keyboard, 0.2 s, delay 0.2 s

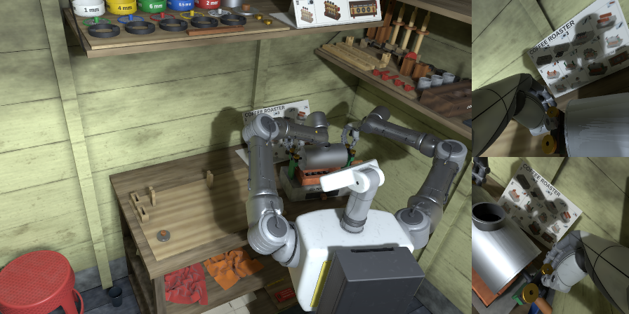R 608 973 1537, 1 100 -1, -50 1 87, 19, tips 15 31 134, 26 66 136, 7 66 135, -11 43 66. L 330 975 1468, -1 100 0, 65 0 -76, 19, tips 15 -32 134, 25 -67 135, 7 -67 135, -11 -44 64. Base. Camera 1202, 4 58 82, 100 -7 0

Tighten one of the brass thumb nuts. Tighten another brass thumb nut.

R> f1 e22 x16 ring 0 0 -2 L> s1 e22 x15
